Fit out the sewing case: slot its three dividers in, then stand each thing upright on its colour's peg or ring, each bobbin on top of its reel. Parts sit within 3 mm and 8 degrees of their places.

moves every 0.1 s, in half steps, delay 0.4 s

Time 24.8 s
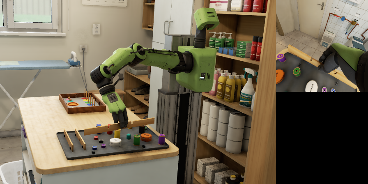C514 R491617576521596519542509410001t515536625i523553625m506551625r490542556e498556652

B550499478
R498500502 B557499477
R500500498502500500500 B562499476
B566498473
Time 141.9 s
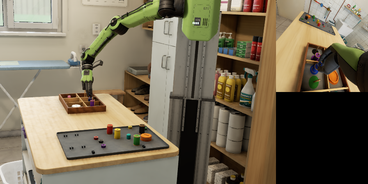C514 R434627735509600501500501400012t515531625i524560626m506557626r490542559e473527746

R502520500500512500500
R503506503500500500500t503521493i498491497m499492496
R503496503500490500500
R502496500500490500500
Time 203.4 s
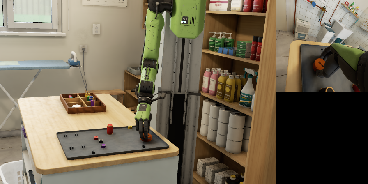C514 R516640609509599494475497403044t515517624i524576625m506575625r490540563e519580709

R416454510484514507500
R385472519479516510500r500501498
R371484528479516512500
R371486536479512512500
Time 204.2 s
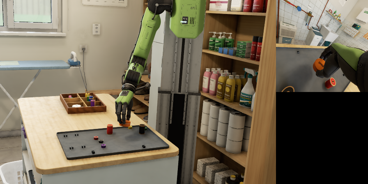C514 R488625613499597477463478410043t515517624i524575625m506575625r490541557e502579719

R390492578494488509500
R395494583498482508500
R402494588503478507500
R407494594507474506500
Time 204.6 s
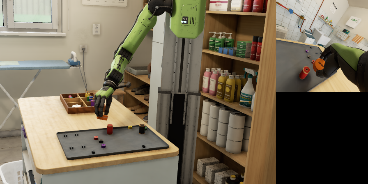C514 R462623626492593465465465413043t515517624i524575625m506575625r490542556e481570734

R412494597510472502500
R417496602515472499500
R426496608517476498500
R434496612517478498500
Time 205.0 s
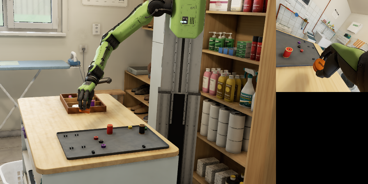C514 R439621644492593464480463409043t515517624i524575625m506575625r490542556e461551745

R442498618515482495500
R450502622515488495500
R460504624515492495500t500515498i500492499r500501500
R469504628516494493500
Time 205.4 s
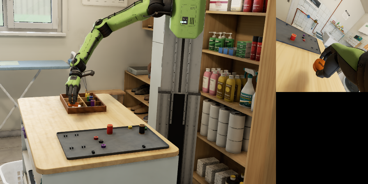C514 R422621667499596473498473404043t515517624i524575625m506575625r490542556e449532747

R481506631516498493500
R489506631514502493500
R498504627512504492500
R502504617512504494500
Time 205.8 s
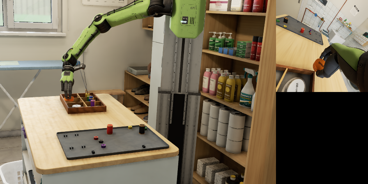C514 R411621694504599484506484401043t515517625i524575625m506575625r490543556e447526749

R504516583509514496500
R502530546505524497500
R500542516502530498500
R501546504502534500500
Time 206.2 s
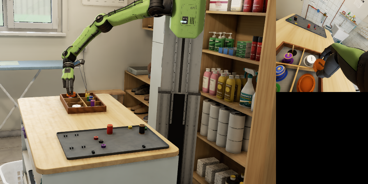C514 R409622722510599494504493400043t514516625i525574625m507575625r490543556e449525755

R500542498500532500500
R502534498500524500500t502515498
R500520500500512500500
R500508500500504500500
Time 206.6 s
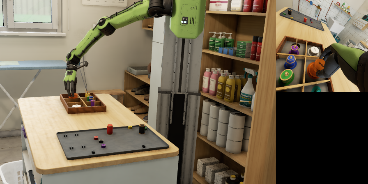C514 R409630732511599495486497401043t514516625i525574625m507575625r490543556e453530760

hold
hold
hold
hold
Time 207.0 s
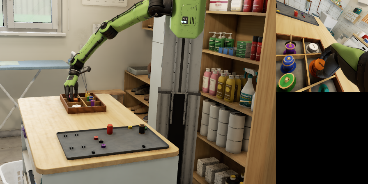C514 R410636731510599493471497404043t514516625i525574625m507575625r490543556e456535761

hold
Rt503515498
R500498498
hold
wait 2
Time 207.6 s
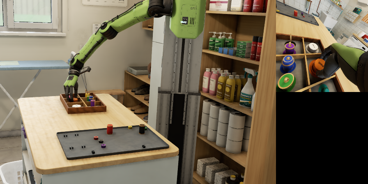C514 R409636731510599494471497404043t514516625i525574625m507575625r490543556e456536761

R502502500500502500500
R502506498498506500500
R503508497498508500500
R502510498500508500500
R502510500500508502500
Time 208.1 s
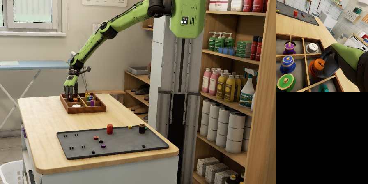C514 R409636731510599494471497404043t516516625i525575625m507574625r490543556e456535761

R502510500500508502500
R502508500
Rt500515498
hold
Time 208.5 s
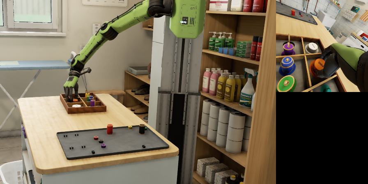C514 R410637731510599493467496406043t516516625i525575625m507574625r490543556e457537761

R500502498500500498500
hold
hold
Rt501512498i499495499m500496499
